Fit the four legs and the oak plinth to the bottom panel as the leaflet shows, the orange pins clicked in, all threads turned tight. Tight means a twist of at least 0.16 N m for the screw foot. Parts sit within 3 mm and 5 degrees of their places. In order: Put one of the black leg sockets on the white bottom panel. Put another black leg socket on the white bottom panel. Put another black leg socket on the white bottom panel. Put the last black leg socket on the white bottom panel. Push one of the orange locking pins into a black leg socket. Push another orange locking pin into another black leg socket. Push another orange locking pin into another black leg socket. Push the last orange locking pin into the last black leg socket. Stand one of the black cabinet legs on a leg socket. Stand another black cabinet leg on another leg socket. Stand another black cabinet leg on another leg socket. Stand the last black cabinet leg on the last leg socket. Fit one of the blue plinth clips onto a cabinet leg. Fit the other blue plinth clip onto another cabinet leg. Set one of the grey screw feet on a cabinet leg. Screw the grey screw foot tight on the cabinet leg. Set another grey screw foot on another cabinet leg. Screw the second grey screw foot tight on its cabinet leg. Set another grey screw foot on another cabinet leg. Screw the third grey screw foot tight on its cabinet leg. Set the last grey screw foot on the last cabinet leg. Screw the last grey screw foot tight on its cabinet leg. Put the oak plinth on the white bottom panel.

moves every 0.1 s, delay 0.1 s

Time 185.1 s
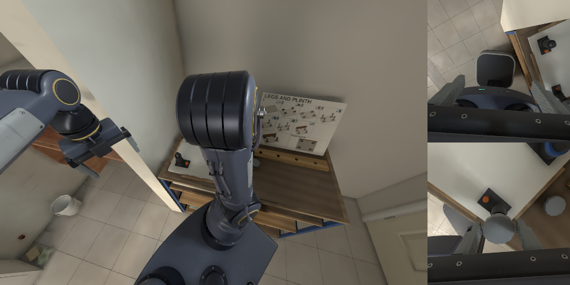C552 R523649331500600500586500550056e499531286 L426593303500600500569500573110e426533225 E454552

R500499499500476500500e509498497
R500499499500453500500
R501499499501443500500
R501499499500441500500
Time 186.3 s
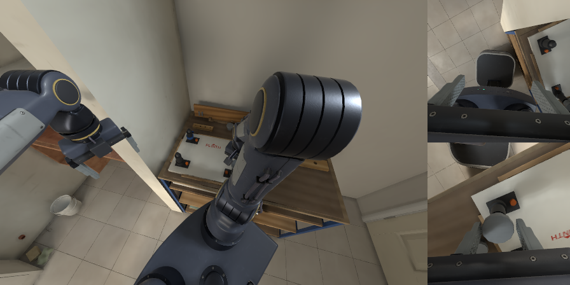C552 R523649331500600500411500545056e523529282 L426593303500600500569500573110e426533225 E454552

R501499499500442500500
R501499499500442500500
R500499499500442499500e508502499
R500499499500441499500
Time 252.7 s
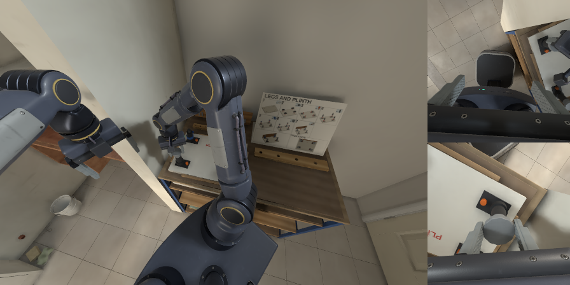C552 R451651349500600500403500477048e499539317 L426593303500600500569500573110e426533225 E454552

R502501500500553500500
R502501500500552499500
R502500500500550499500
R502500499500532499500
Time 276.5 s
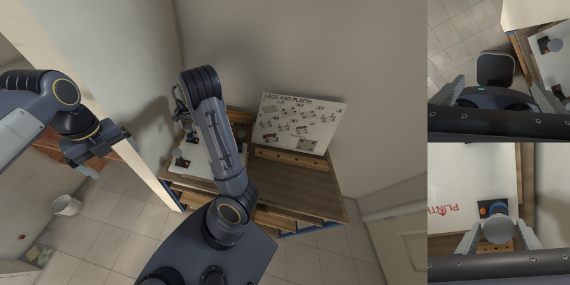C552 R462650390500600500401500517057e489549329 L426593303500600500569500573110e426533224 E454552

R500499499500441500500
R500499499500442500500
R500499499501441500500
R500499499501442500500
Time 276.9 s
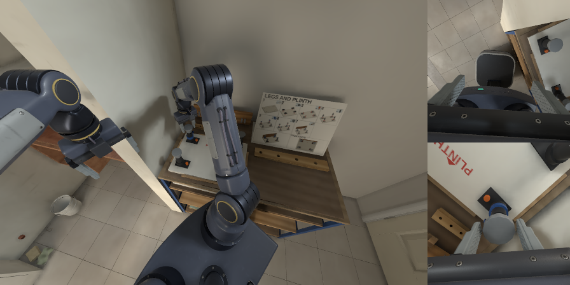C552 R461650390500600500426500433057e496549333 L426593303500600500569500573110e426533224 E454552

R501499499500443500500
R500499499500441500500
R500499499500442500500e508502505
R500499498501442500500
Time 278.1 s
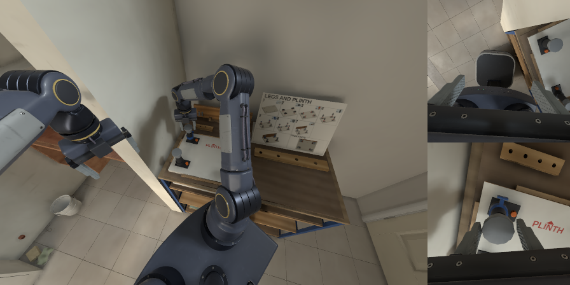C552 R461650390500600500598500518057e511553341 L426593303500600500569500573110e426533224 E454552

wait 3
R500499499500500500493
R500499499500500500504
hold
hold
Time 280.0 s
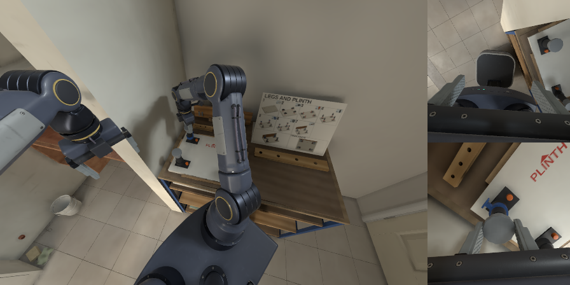C552 R461650390500600499541500409048e505551338 L426593303500600500569500573110e426533224 E454552

R500500499500558500500
R500500499500558500500
R501500499500559500500
R501500499500559500500e483498491
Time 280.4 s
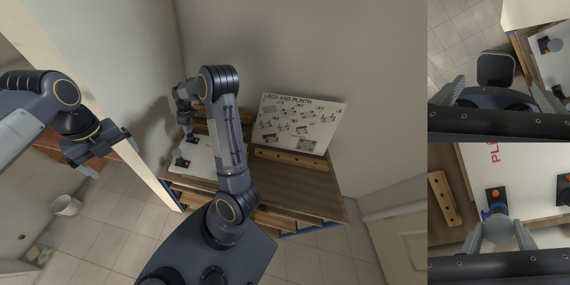C552 R461650390500600499456499410048e500550335 L426593303500600500569500573110e426533224 E454552

R500500499500558499500
R500500498500558499500
R501500498500559500500
R501500498500559500500
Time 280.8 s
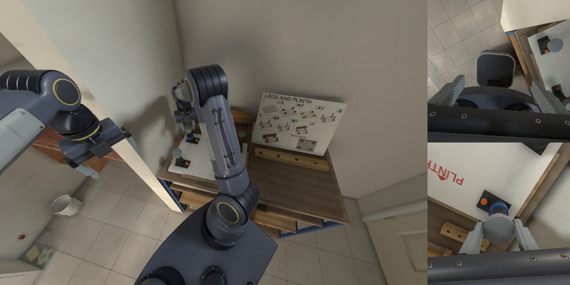C552 R461650390500600500403500477048e493549332 L426593303500600500569500573110e426533224 E454552

R501500499500559500500
R500500499500560500500
R500500499500560500500
R500500498500555500510
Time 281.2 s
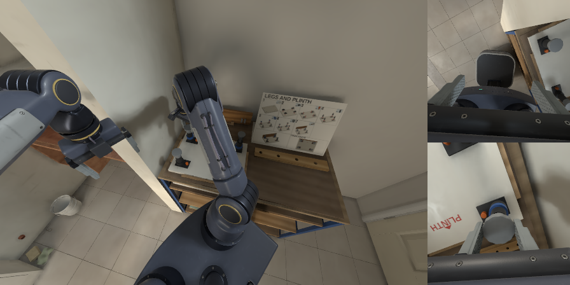C552 R461650390500600500421500561048e486549328 L426593303500600500569500573110e426533224 E454552

R500500499500534500509
R501500499500512500500
hold
hold
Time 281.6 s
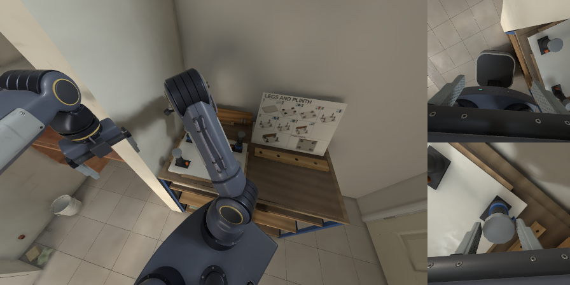C552 R462650390500600500454500589057e482550326 L426593303500600500569500573110e426533224 E454552

hold
R500499498500495500500
R500498498500475500500
R500498499500453500500
R500498500500443500500
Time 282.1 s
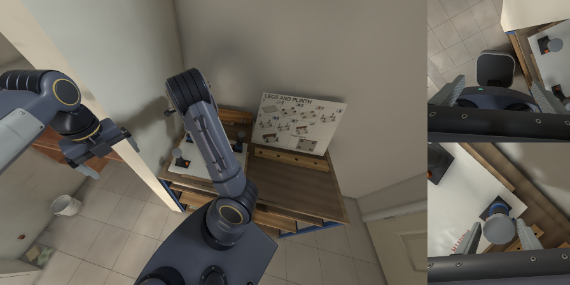C552 R462650390500600500440500580057e483550327 L426593303500600500569500573110e426533224 E454552

R501499499500441500500
R500499499500442500500
R500499499501443500500
R500499499501442500500
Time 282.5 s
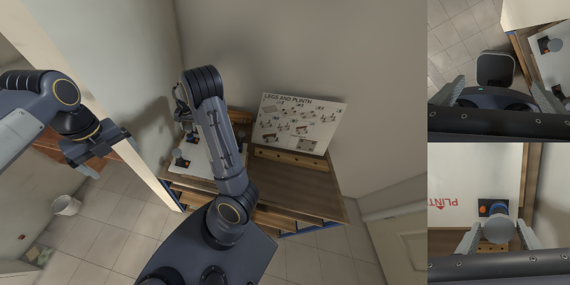C552 R461650390500600500400500505057e491549331 L426593303500600500569500573110e426533224 E454552

R501499499500442500500
R500499499500441500500
R500498499500441500500
R500499498500441500500e509502506
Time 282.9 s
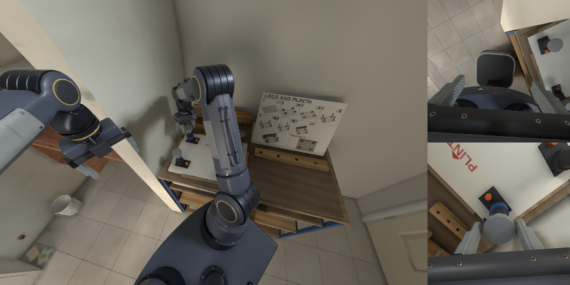C552 R461650390500600500442500418057e499550335 L426593303500600500569500573110e426533224 E454552

R500499498501442500500
R500499499501441500500
R501499499500441500500
R501499499500442500500
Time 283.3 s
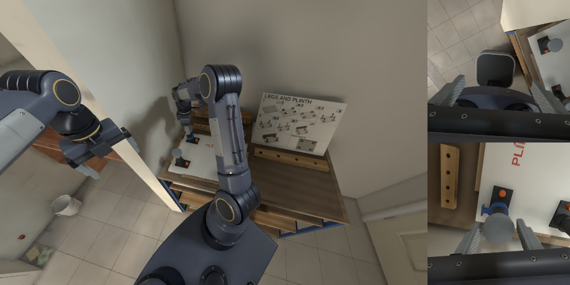C552 R461650390500600500517500401057e502550337 L426593303500600500569500573110e426533224 E454552

R500499499501441500500
R500499498501441500500
R500499498500441500500
R500499499500441500500
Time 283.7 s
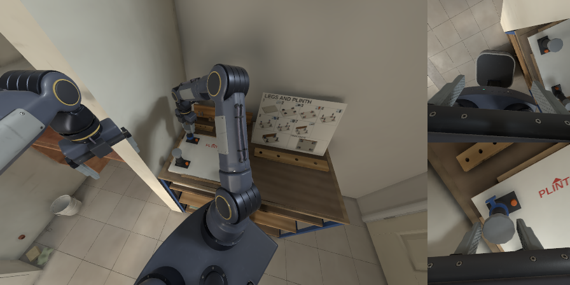C552 R461650390500600500586500450057e507552339 L426593303500600500569500573110e426533224 E454552

R500499499500445500486
R500499499500466500500
R500499499500488500500
hold
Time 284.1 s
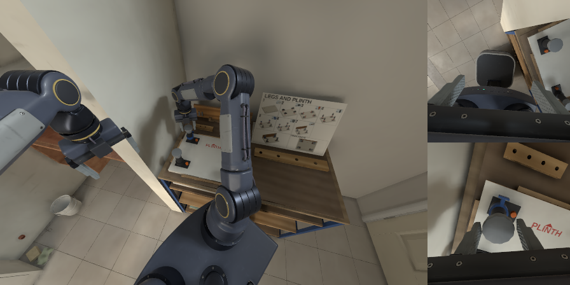C552 R461650390500600499598500521057e511554342 L426593303500600500569500573110e426533224 E454552

hold
hold
R500499498501504500500
R500499498501524500493
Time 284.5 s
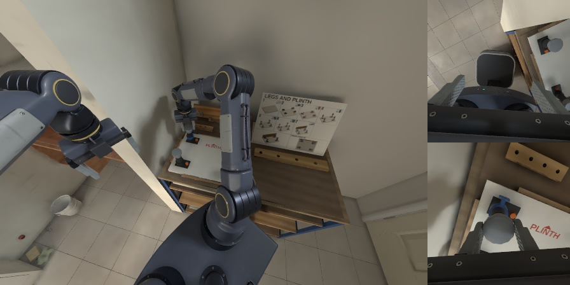C552 R462650390500600499597500522048e511554342 L426593303500600500569500573110e426533224 E454552

R500500499500547501504
R500500499500558501500
R500500499500559500500
R500500499500558500500
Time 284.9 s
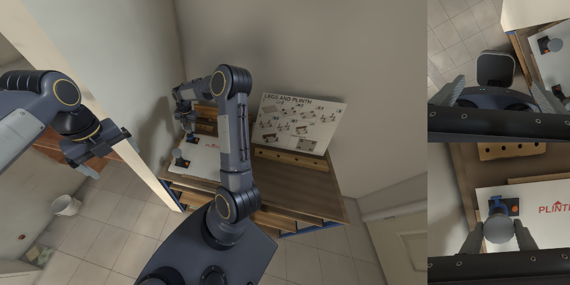C552 R462651390500600500593500464048e508553340 L426593303500600500569500573110e426533224 E454552

R500500499500557500500
R500500499500559500500
R500500499500559500500
R500500499500559500500
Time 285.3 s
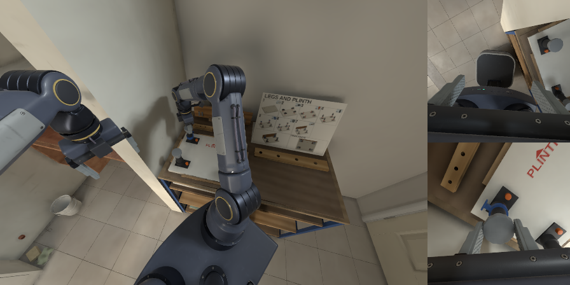C552 R461651390500600499532499405048e504551338 L426593303500600500569500573110e426533224 E454552

R500500499501559500500e484497491
R500500499501559500500
R500500499500559500500
R501500499500558500500
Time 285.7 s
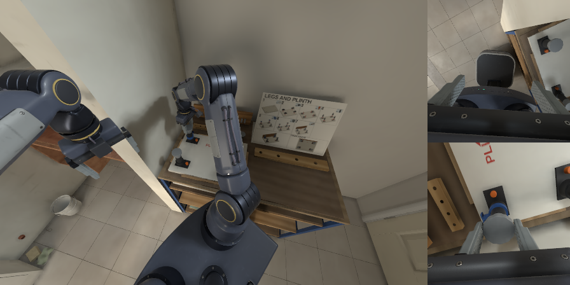C552 R461650390500600500446500416048e498550334 L426593303500600500569500573110e426533224 E454552

R501500499500559500500
R501500499500558499500
R500500499500558499500
R501500499500558500500
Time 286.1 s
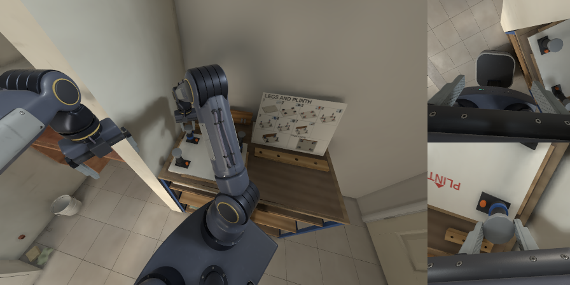C552 R461651390499600500401499489048e492549331 L426593303500600500569500573110e426533224 E454552

R501500499500559500500
R501500499500559500500
R500500498499554499510e479505492
R500500498500534500508
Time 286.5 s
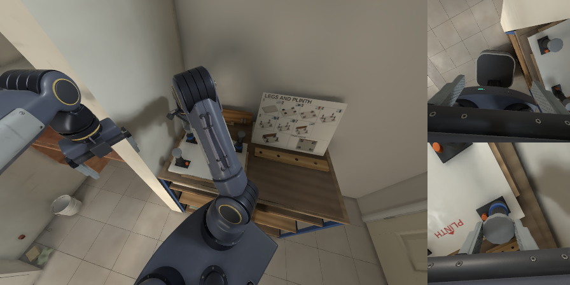C552 R461651390499600500429499570048e485550328 L426593303500600500569500573110e426533224 E454552

R501500498500512500500
hold
R500499499
hold
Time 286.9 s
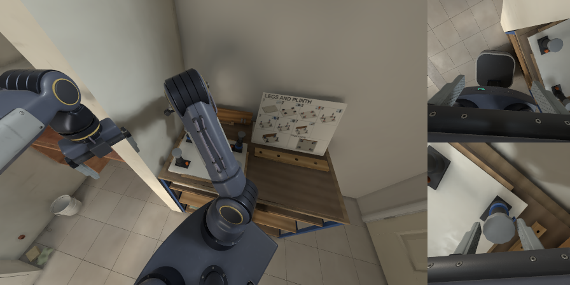C552 R462651390500600500454500589057e481550326 L426593303500600500569500573110e426533224 E454552

hold
hold
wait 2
R500499499500477500500
R500499499500454500500
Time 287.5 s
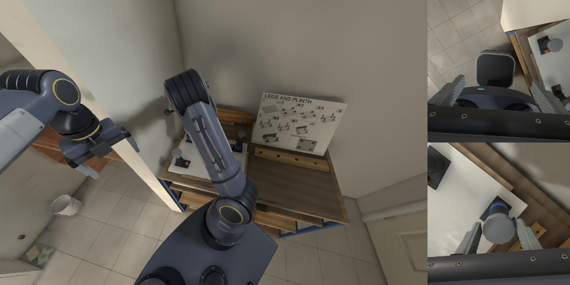C552 R461651390500600500453500588056e481550326 L426593303500600500569500573110e426533224 E454552

R501498499501445500500
R501498499501446500500
R501499499500446500500
R500499499500445500500
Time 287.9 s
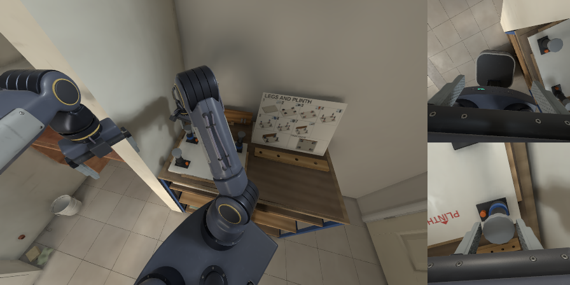C552 R461651390500600500406500533056e488549329 L426593303500600500569500573110e426533224 E454552

R500499499500445500500
R500499499500445500500
R501499499501446500500
R501499498501446500500
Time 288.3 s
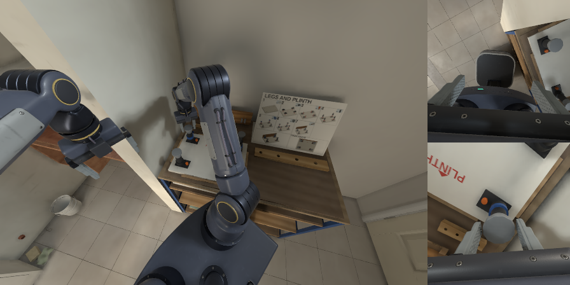C552 R461651390500600500413500451056e495549333 L426593303500600500569500573110e426533224 E454552

R500499498500446500500
R500499499500445500500
R500499499500445500500
R500499499501445500500
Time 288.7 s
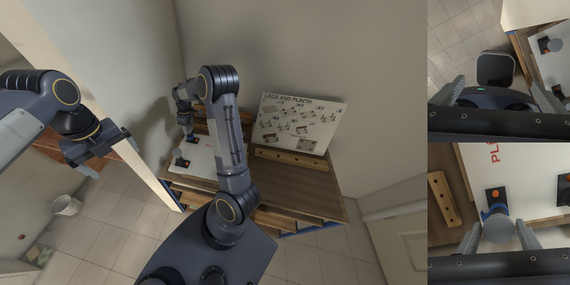C552 R461651390500600500476500403056e500550336 L426593303500600500569500573110e426533224 E454552

R500499499501446500500
R501499499500445500500
R501499499500445500500e507503505
R500499498501450500487
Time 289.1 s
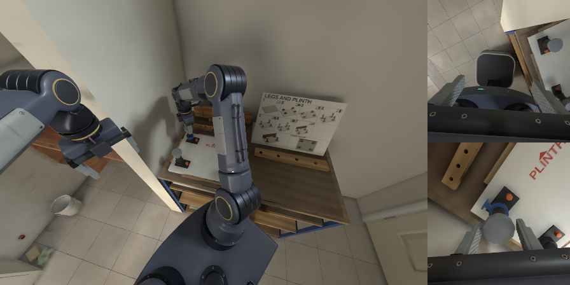C552 R461651390500600500556500417056e505552339 L426593303500600500569500573110e426533224 E454552

R500499498501468500500
R500499499500489500500
R500499499
hold
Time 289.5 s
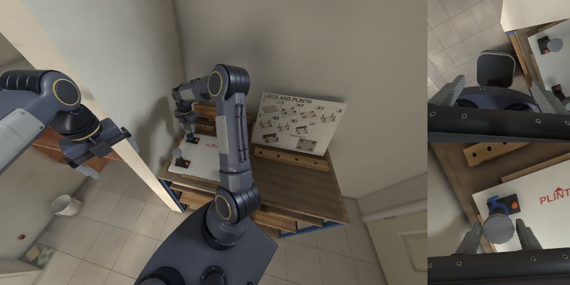C552 R461651390500600500588500453049e507552340 L426593303500600500569500573110e426533224 E454552

hold
R500499498500500500493
R500499498500500500504
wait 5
R500499499500524500500
R500500499500548500500
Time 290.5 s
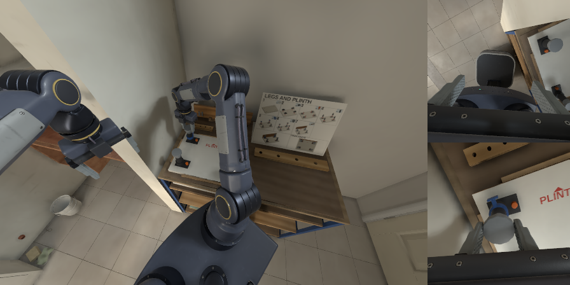C552 R461651390500600500588500453048e507552340 L426593303500600500569500573110e426533224 E454552

R500500498500555500500
R500500498500557500500
R500500499500557500500
R500500499500558500500
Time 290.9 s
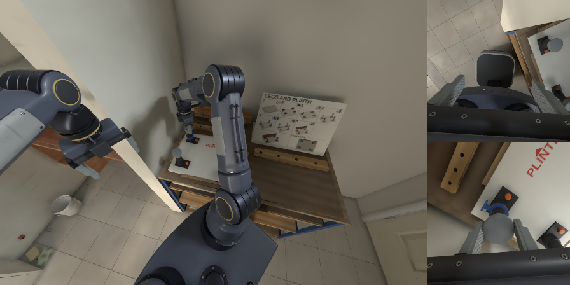C552 R461651390500600500530500405048e503551337 L426593303500600500569500573110e426533224 E454552

R500500499500557500500
R500500499500557500500
R500500499500556500500
R500500499500557500500
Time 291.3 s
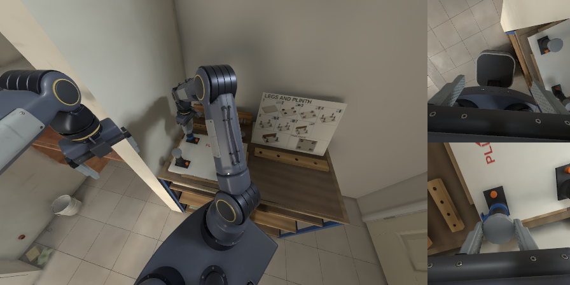C552 R461651390500600500438500422048e496550334 L426593303500600500569500573110e426533224 E454552

R500500499500558500500
R500500499500556500500
R501500499500556500500
R501500499500558500500e481501491
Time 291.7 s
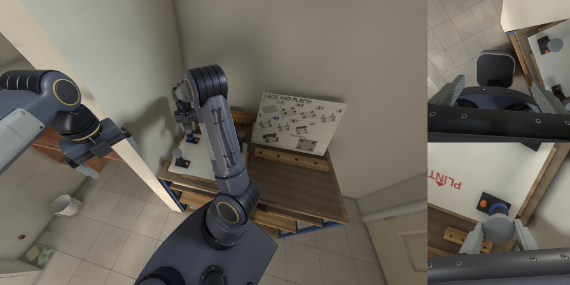C552 R461651390500600499401500485048e492550332 L426593303500600500569500573110e426533224 E454552

R501500499500556500500
R500500499500553500500
R500500499500534500500
hold
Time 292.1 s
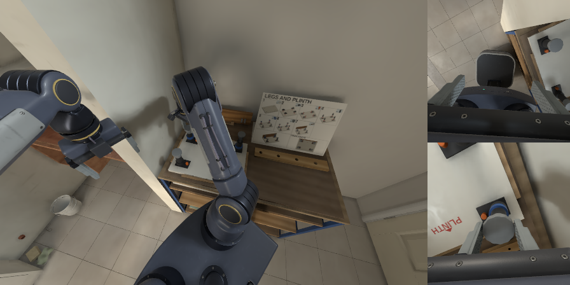C552 R461651390499600500422500563049e485550328 L426593303500600500569500573110e426533224 E454552

hold
hold
R501499499501496500500
R501499499501489500500
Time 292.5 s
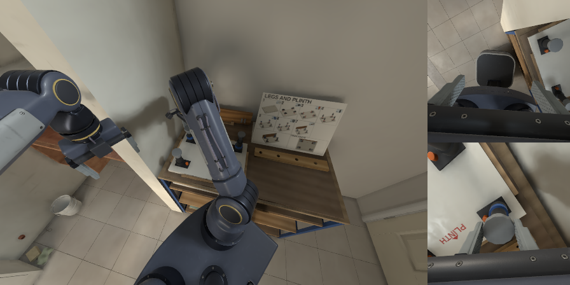C552 R461651390499600500429500571048e484550328 L426593303500600500569500573110e426533224 E454552

R501499499500486500500
R501499499500487500518
R500499499500492500500
hold
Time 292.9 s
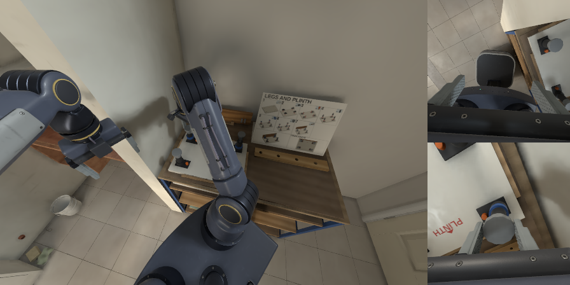C552 R462651390499600500418500557048e486550328 L426593303500600500569500573110e426533224 E454552

hold
hold
hold
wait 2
R502488499
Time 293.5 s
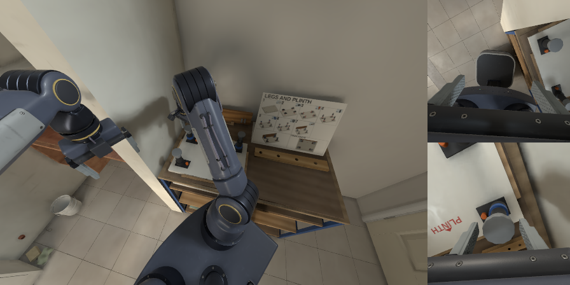C552 R461651390499600500417500555066e486550329 L426593303500600500569500573110e426533224 E454552

R506478499500498500500
R519481501501488500500
R535489504501478500500
R549495507500470500500
